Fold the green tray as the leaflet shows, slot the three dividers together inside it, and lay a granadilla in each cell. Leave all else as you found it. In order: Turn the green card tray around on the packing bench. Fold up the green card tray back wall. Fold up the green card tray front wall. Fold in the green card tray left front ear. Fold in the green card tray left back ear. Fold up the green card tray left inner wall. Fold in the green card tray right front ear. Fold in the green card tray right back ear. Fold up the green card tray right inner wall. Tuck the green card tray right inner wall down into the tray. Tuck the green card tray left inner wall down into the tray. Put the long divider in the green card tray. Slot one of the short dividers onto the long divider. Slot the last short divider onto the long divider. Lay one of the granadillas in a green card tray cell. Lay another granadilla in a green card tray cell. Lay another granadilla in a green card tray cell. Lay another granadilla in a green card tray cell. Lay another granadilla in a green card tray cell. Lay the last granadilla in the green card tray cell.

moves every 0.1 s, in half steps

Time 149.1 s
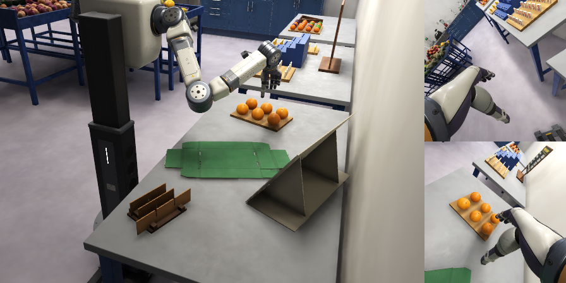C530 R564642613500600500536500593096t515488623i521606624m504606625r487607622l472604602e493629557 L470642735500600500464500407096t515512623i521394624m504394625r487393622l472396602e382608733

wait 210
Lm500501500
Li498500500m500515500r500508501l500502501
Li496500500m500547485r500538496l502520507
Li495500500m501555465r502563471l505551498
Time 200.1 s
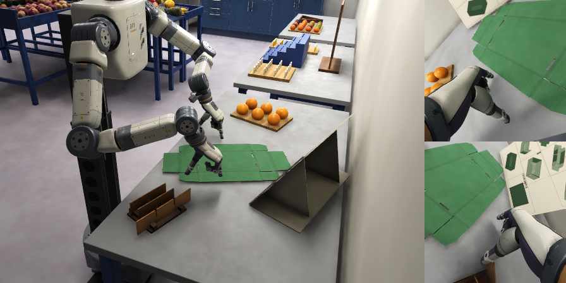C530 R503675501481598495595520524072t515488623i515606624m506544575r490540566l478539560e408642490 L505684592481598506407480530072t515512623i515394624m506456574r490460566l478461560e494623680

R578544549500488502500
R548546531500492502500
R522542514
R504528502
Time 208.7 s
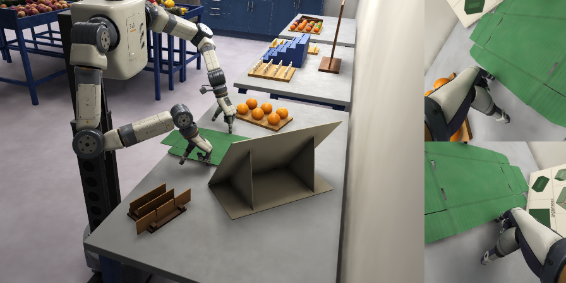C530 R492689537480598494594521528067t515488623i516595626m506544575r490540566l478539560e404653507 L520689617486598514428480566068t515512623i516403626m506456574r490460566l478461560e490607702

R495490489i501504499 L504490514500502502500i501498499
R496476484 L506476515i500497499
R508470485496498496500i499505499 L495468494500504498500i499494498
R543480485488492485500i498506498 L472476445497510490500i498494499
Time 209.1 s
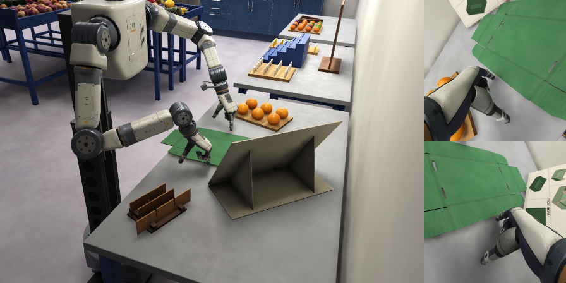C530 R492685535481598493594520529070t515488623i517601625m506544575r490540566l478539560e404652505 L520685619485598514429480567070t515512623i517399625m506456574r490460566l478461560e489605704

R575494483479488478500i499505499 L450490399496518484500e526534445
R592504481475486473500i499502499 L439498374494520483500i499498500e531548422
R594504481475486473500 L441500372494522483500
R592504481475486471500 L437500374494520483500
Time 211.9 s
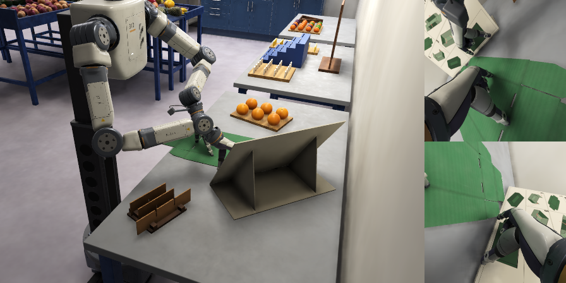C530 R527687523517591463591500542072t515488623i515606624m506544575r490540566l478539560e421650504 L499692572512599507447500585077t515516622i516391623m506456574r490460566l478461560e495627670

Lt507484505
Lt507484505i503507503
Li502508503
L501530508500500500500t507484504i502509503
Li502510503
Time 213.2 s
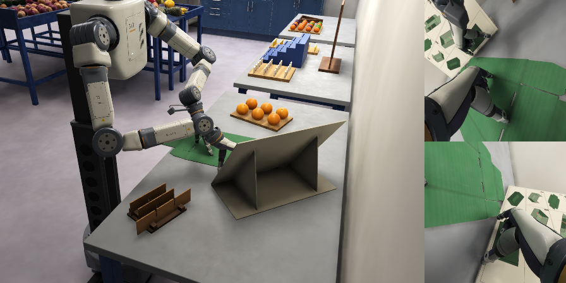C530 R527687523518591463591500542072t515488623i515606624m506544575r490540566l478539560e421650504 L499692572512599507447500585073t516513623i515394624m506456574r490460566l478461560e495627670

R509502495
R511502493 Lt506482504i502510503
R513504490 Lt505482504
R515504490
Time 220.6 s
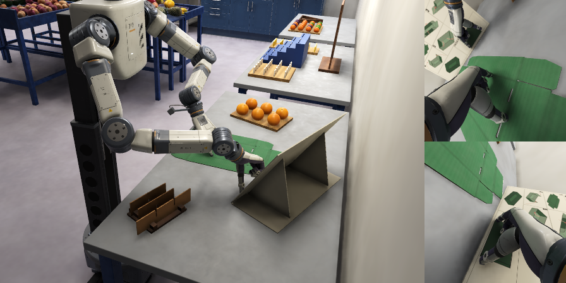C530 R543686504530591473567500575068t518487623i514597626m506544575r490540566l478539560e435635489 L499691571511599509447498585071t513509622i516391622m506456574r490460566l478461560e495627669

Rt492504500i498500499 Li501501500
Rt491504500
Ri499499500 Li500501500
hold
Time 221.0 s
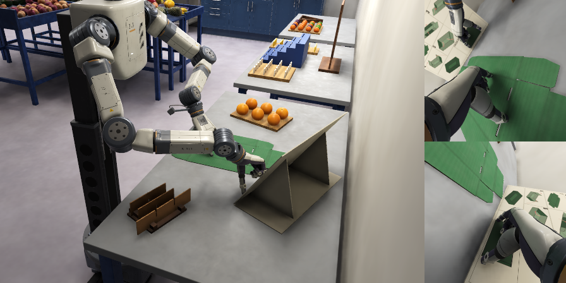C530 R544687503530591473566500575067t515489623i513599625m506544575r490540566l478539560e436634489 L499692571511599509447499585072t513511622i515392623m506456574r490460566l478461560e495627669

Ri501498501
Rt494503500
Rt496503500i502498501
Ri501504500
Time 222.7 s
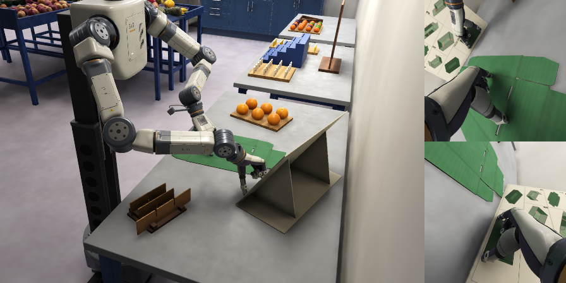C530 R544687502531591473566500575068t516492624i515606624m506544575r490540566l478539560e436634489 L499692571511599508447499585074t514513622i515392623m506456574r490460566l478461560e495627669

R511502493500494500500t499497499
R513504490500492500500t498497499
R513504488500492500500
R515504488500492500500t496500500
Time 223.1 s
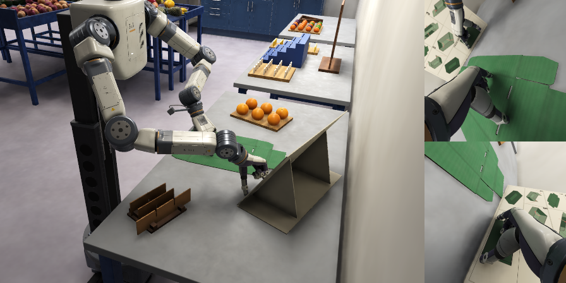C530 R546686502532591474563500578071t519489623i515606624m506544575r490540566l478539560e438633489 L499692571511599508447499585074t515513622i515392623m506456574r490460566l478461560e495627669

R515506486502492500500t495502500
R517506486500490500500t494503500
R517508486500490500500t493503500 Li501500500
R517508486500490500500t492503501
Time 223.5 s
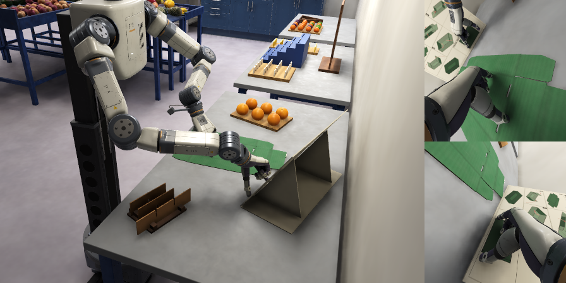C530 R548686500533591476559500581068t520492623i515606624m506544575r490540566l478539560e440632490 L499692572511599508447499585072t515512622i515392623m506456574r490460566l478461560e495627669

R517510486500490500500t491502500
R517510486502490500500t490502500
R516510484502490500500t490501500
R516508484502490500500t490501500
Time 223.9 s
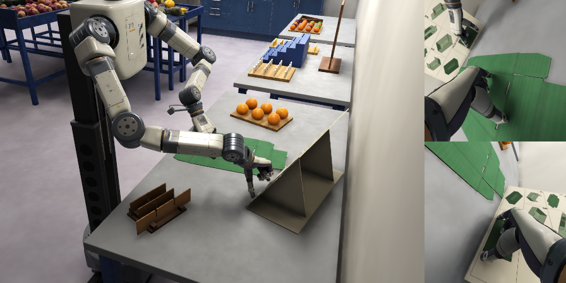C530 R550686499534591478555500584066t519494624i515606624m506544575r490540566l478539560e443631491 L499692572511599508447499585072t515511622i515392623m506456574r490460566l478461560e495627669

R515510486500492500500t489500499
Rt489498498
hold
hold
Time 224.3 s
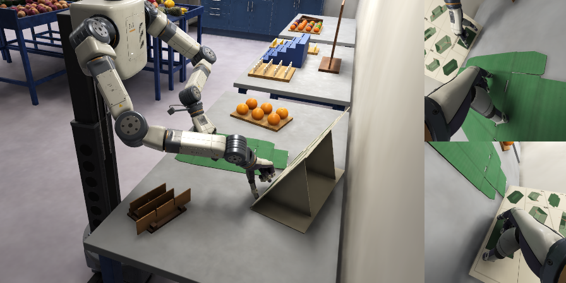C530 R551687498534591478553501585065t513495624i515606624m506544575r490540566l478539560e445630491 L499692572511599508447499585072t514512622i515392623m506456574r490460566l478461560e495627669

Rt494499499
hold
Rt498500500
Rt500500501
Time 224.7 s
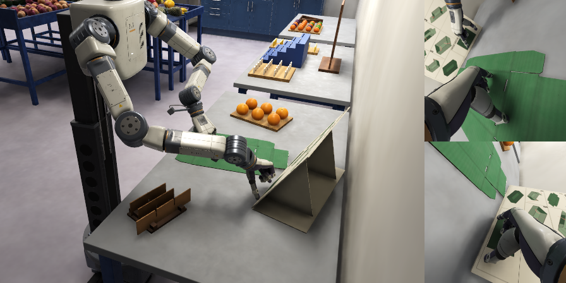C530 R551687498535591478552500585067t510493623i515606624m506544575r490540566l478539560e445630491 L499692571511599508447499585073t514512622i515392623m506456574r490460566l478461560e495627669

Rt502500500
Rt503498500
Rt503497499 Li502500500
hold
Rt502500500
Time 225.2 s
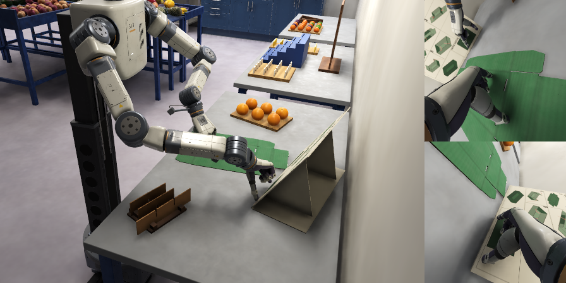C530 R551687497535591479552500585070t514490623i515606624m506544575r490540566l478539560e445630491 L499692571511599508447499585074t515513622i515392623m506456574r490460566l478461560e495627669

hold
R506504499t501500500
Rt500501500
hold
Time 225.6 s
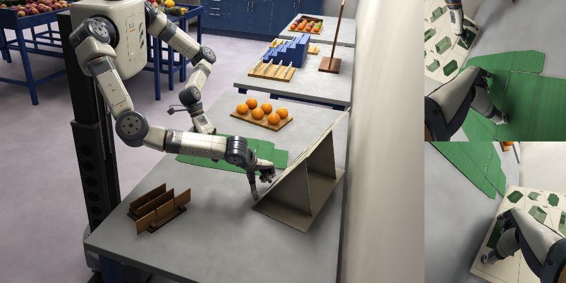C530 R552687497535591479552500585070t516490623i515606624m506544575r490540566l478539560e446630491 L499692571511599508447499585074t515513622i516392623m506456574r490460566l478461560e495627669

hold
Rt499503501 Li501500500
hold
Rt499500500
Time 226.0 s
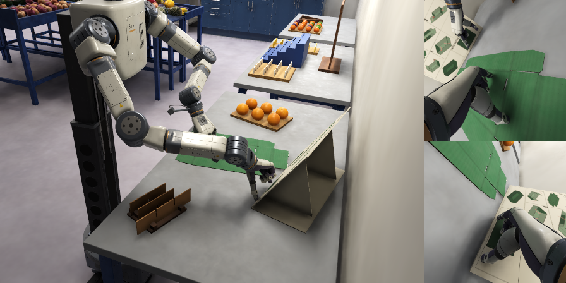C530 R552687497535591479552500585069t516491623i515606624m506544575r490540566l478539560e446630491 L499692571511599508447499585074t515513622i515392623m506456574r490460566l478461560e495627669

Rt499500500
Rt499500500 Li501501500
Rt499501500
hold
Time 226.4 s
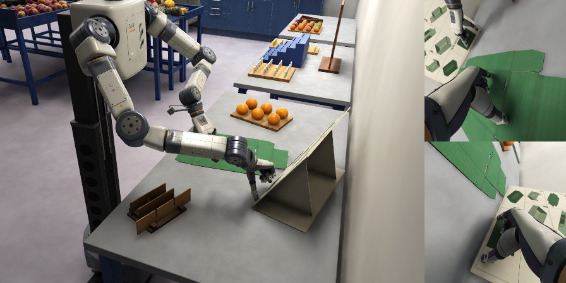C530 R552687497535591479552500585069t516491623i515606624m506544575r490540566l478539560e446630491 L499692571511599508447499585074t515514622i515392623m506456574r490460566l478461560e495627669

hold
hold
hold
Rt498501500
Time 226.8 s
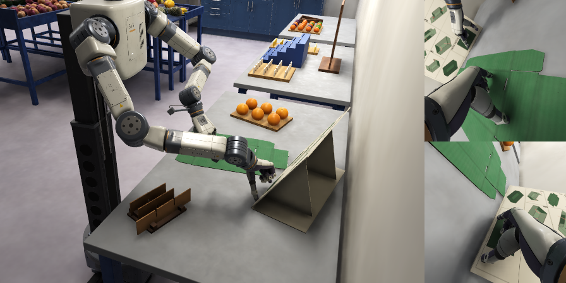C530 R552687497535591479552500585068t516492623i515606624m506544575r490540566l478539560e446630491 L499692571511599508447499585074t515514622i515392623m506456574r490460566l478461560e495627669

Rt498499500
hold
Rt499501500
hold
Rt499501500
Rt499501500
Li501501500
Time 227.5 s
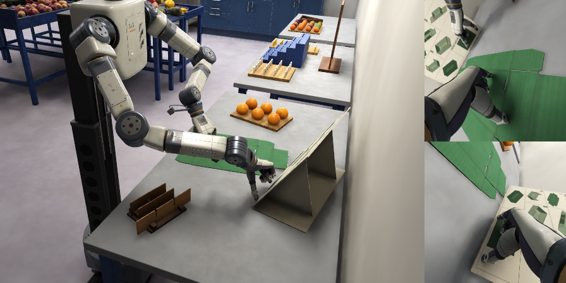C530 R552687497535591479552500585069t515491623i515606624m506544575r490540566l478539560e446630491 L499692572511599508447499585074t515514622i515392623m506456574r490460566l478461560e495627669

hold
Rt500502501
Rt500500501
hold
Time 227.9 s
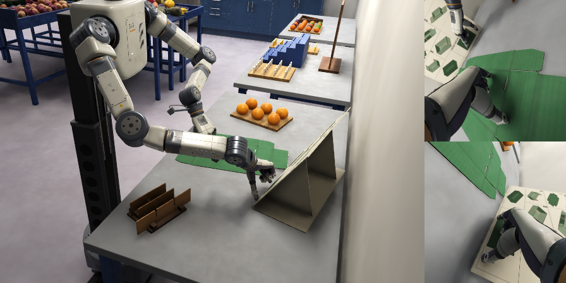C530 R552687497535591479552500585068t516492623i515606624m506544575r490540566l478539560e446630491 L499692571511599508447499585075t515514622i515392623m506456574r490460566l478461560e495627669

Rt499500500
Rt499499499 Li501501500
Rt499498499
hold
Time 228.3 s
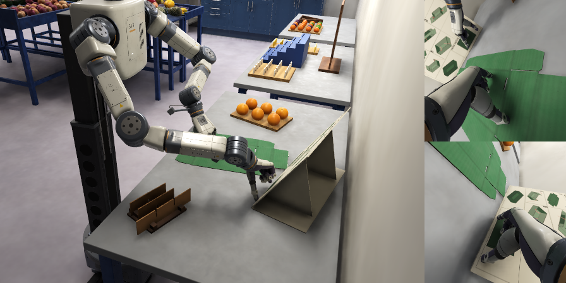C530 R552687497535591479552500585069t516491623i515606624m506544575r490540566l478539560e446630491 L499692571511599508447499585075t515514622i515392623m506456574r490460566l478461560e495627669

Rt499500500
Rt499502500
hold
hold
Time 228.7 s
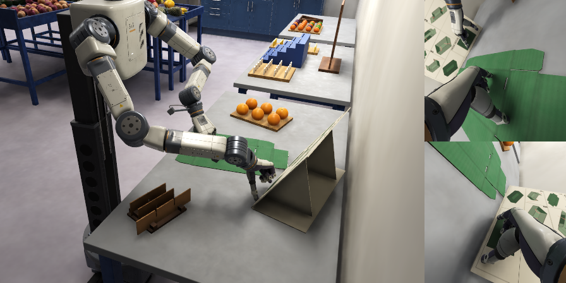C530 R552687497535591479552500585069t516491623i515606624m506544575r490540566l478539560e446630491 L499692571511599508447499585075t515514622i515392623m506456574r490460566l478461560e495627669

Li501501500
Rt499501501 Li501501500
Li501501500
Rt500501500 Li501501500
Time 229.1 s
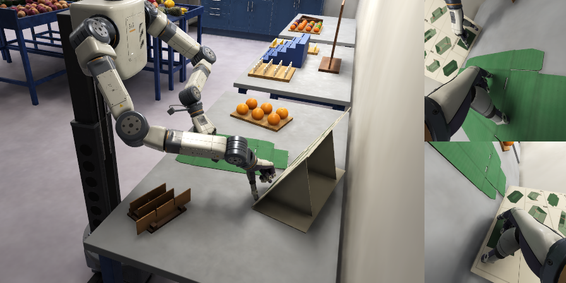C530 R552687497535591479552500585069t516491623i515606624m506544575r490540566l478539560e446630491 L499692572511599508447499585075t515514622i515392623m506456574r490460566l478461560e495627669

hold
Rt499500499
Rt499501500
Rt499500500
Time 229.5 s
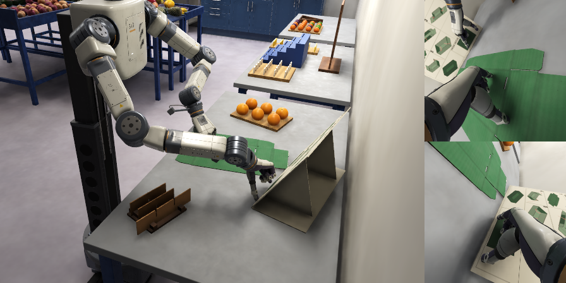C530 R552687497535591479552500585068t516492623i515606624m506544575r490540566l478539560e446630491 L499692572511599508447499585075t515514622i515392623m506456574r490460566l478461560e495627669

hold
hold
Rt499501501 Li502500500
hold
hold
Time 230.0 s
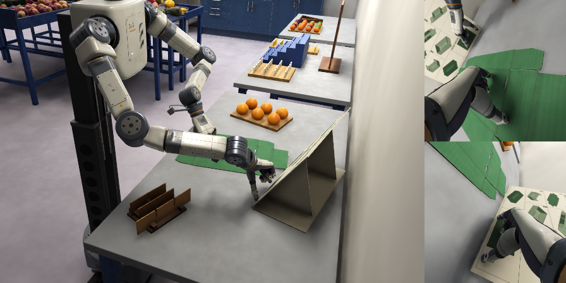C530 R552687497535591479552500585068t516492624i515606624m506544575r490540566l478539560e446630491 L499692572511599508447499585075t515514622i515392623m506456574r490460566l478461560e495627669

Rt499500500
Rt499499499
hold
Rt499500499
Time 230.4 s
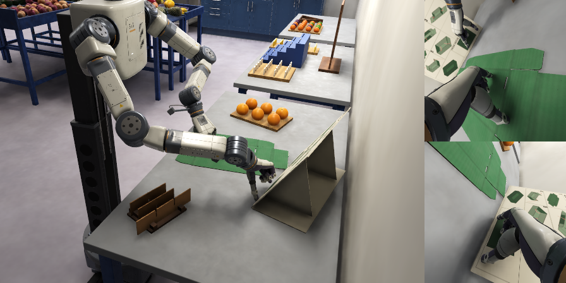C530 R552687497535591479552500585069t516491623i515606624m506544575r490540566l478539560e446630491 L499692572511599508447499585075t515514622i515392623m506456574r490460566l478461560e495627669

R502504502t500502500
R493504509t500502501 L501522506
R484504516500502502500t500500501 L498510500500500500500
R487502526503514506500t500497500 L500496498e504496500
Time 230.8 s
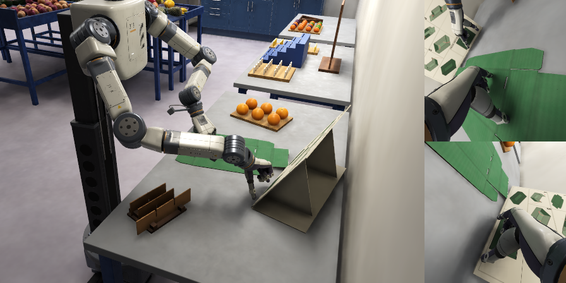C530 R549687500534592478553500585069t515491624i515606624m506544575r490540566l478539560e443631491 L498691571511599508447499585072t516512622i515392623m506456574r490460566l478461560e495627669

R495500531503528508500t499496500 L500484496e506492497
R502500534503538510500 L496482478498486498500t500499501i501500500e501506474
R506498536503540512500t500498500 L489486453500472500500t498502500i500499499
R508498533505540511500 L482494434500462500500t497503500
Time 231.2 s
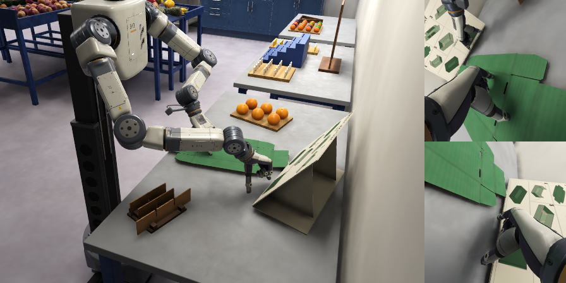C530 R549687506521594474572503569073t515487623i515606624m506544575r490540566l478539560e442633492 L497688566510599509438499578068t517510623i516397625m506456574r490460566l478461560e495628664

R508498531505538511500 L482494428500462500500t498503500i499497499
R505500530505538511500 L482496430500462498500
R508496531503540512500 L482494432500462498500i499497499
R507498529503538510500 L486494447500470498500e475516422
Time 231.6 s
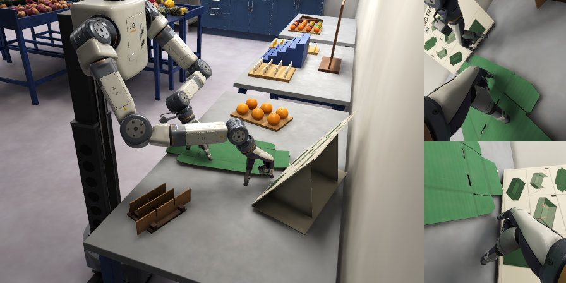C530 R550686512507596473587508548073t515487623i515606624m506544575r490540566l478539560e446635497 L494687552508599511420500560072t516512623i515394624m506456574r490460566l478461560e490635645

R509498523503532508500 L490498465500480500500e484506447
R510500515503522506500 L496514482500490500500
R515500504500512504500 L499530494
R510502499500506502500 L500538500
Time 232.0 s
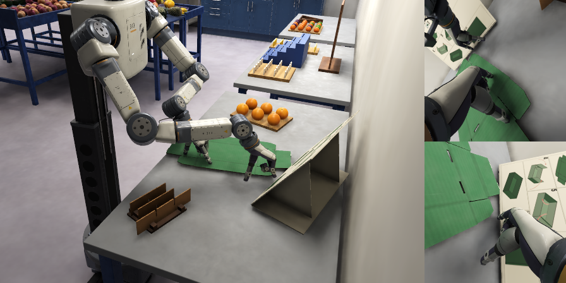C530 R552686514500596474593510536073t515487623i515606624m506544575r490540566l478539560e450635502 L493690548508599512416500554073t515513623i515394623m506456574r490460566l478461560e487637638

L500536502
L498532502500500500500
L500530502t501498501i501502501
L500530504
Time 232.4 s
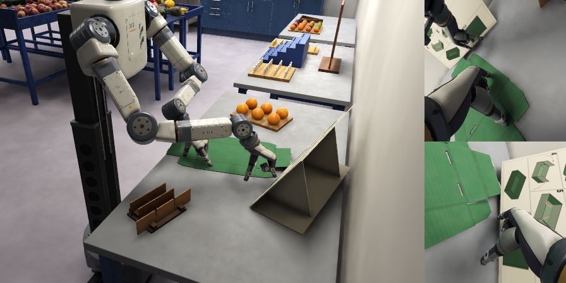C530 R552686514500596474593510536072t515487623i515606624m506544575r490540566l478539560e450635503 L493692548508599511416501554079t511517621i513391622m506456574r490460566l478461560e485638638

Lt504494503i502504502
Lt506492503i503505502
Lt507491504i504506503
Lt508490504i504507503
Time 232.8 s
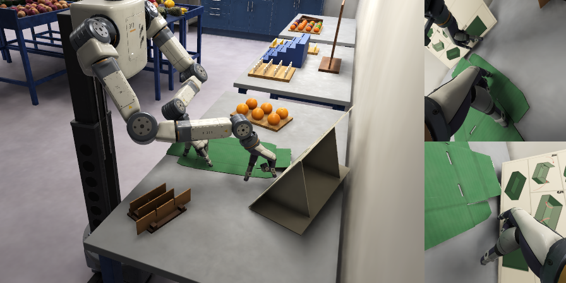C530 R552686514500596474593510536072t515487623i515606624m506544575r490540566l478539560e450635503 L493692548508599511416501554080t511518620i514390622m506456574r490460566l478461560e485638638

Lt508488505i503508504
Lt509487505i503510504
Lt509486505
L501528508t509485505i503510504
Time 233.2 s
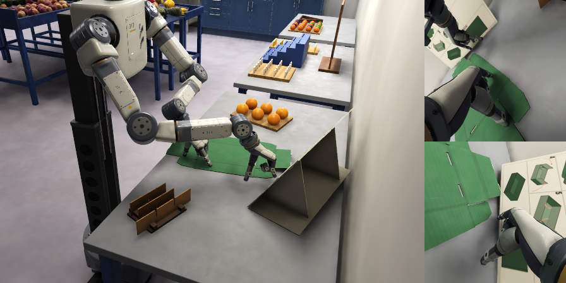C530 R552686514500596474593510536072t515487623i515606624m506544575r490540566l478539560e450635503 L493692548508599511416501554078t513517621i515392623m506456574r490460566l478461560e485638638

Lt509484505i503510504
Li503510504
Lt509484505i502510504
Lt509483504
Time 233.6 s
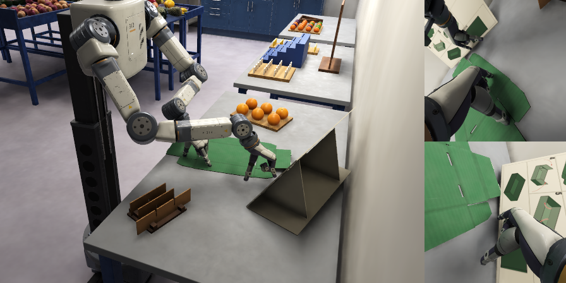C530 R552686514500596474593510536072t515487623i515606624m506544575r490540566l478539560e450635503 L493692548508599511416501554075t515515622i516394623m506456574r490460566l478461560e485638638

R504502496 Li502510503
Lt508484504
Lt508484504
R504504496 Lt507484504i501509503
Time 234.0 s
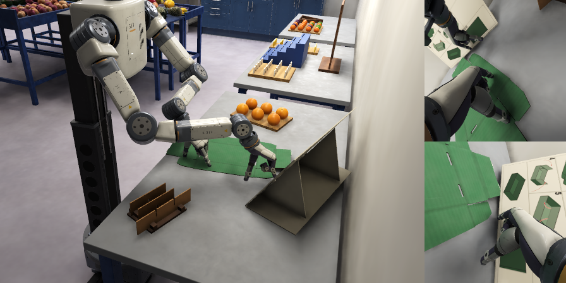C530 R552686514500596474593510536072t515487623i515606624m506544575r490540566l478539560e450635502 L492691547507599510416501555072t516512623i516395624m506456574r490460566l478461560e486638638

hold
hold
hold
Lt506485504
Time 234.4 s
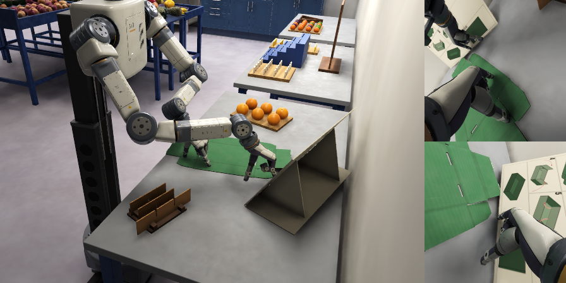C530 R552686514500596474593510536072t515487623i515606624m506544575r490540566l478539560e450635502 L492691547507599511416500555071t516512623i516396624m506456574r490460566l478461560e486638638

Li501507502
Lt505485504
Li501506502
hold
Lt504486504i501505502
Li501505502
hold
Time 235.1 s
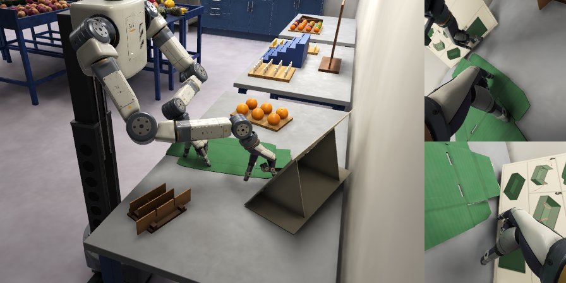C530 R552686514500596474593510536072t515487623i515605624m506544575r490540566l478539560e450635502 L492691547507599510416500554070t516511623i515396624m506456574r490460566l478461560e485638638

Li501505502
Lt504487503
Li501504502
Lt503488503
hold
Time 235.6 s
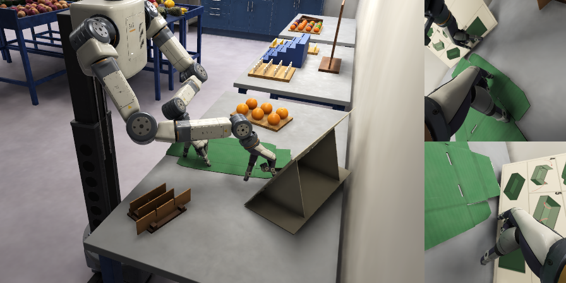C530 R552686514500596474593510536072t515487623i516605624m506544575r490540566l478539560e450635502 L492691547507599511416500554071t516512623i515396624m506456574r490460566l478461560e485638638

hold
Li502503501
R505506493
R510506483i499501500
R517506472
R524506467 Lt502488503i501502501
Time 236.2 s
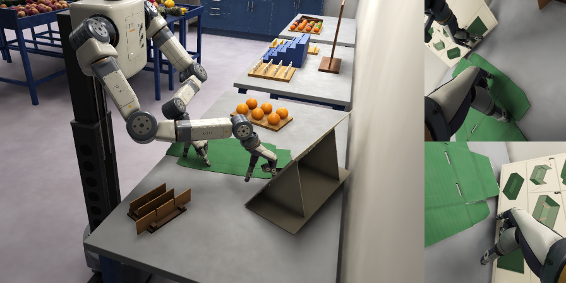C530 R553685512501597474592509537071t515487623i520603625m506544575r490540566l478539560e451635502 L492691547507599511416500554070t516511623i516396624m506456574r490460566l478461560e485638637

R528508467
R532510466i494506497 Li500502501
R536512464i491509496
R538514463i489512495 Lt501490502
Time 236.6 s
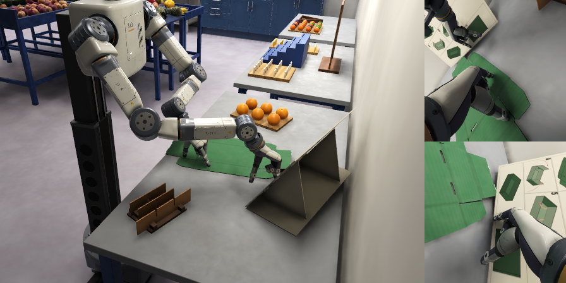C530 R556684510501597476591509540067t515488623i526594628m506544575r490540566l478539560e454632502 L492691547506599511416500554070t516510624i516394624m506456574r490460566l478461560e485638637

R538518463i486516493 Lt501491502i499504501
R538520463i483519492 Lt501492502
R534522466i481522490 Lt500493502
R531522468i480526488 Lt500494501
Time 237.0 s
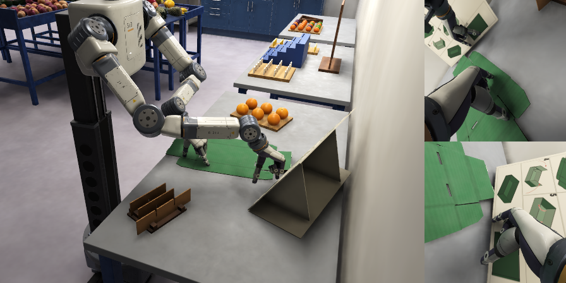C530 R558684509502597476591508541064t515488623i525589628m506544575r490540566l478539560e457630504 L491691547506599511416499554067t516508624i516396624m506456574r490460566l478461560e485638637

Ri478530486 Lt500495501
Ri476532484 Lt500496501i499501500
Ri474534482 Lt500497501
Ri474534480
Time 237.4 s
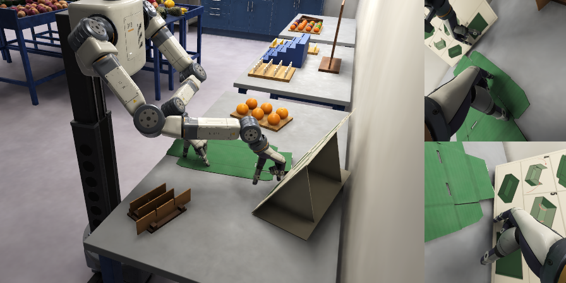C530 R558684507501597476591509540065t515488623i520592627m506544575r490540566l478539560e458630504 L491691547507599511416500554067t515509624i516396624m506456574r490460566l478461560e485638637

Ri475534480 Lt500498500i499500499
Ri476534479 Lt501499500i499499499
Ri480536478 Lt501500500i499498499
Ri482537478 Lt502500500i500497498
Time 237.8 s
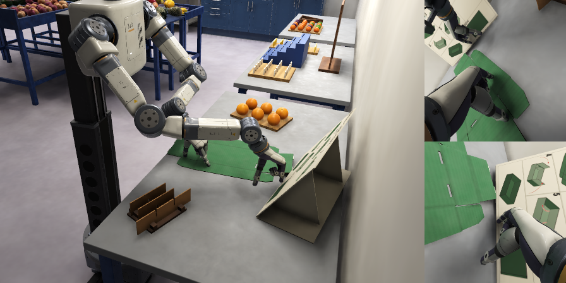C530 R559685507500597475592510539067t515488623i511596623m506544575r490540566l478539560e458630504 L492691547507599511416500554069t513510624i515395624m506456574r490460566l478461560e485638637

Ri483535480 Lt503500500
Ri485530483 Lt504500500i500497498
Ri487525486 Lt505500500
R519514486i488522488 Lt506501500
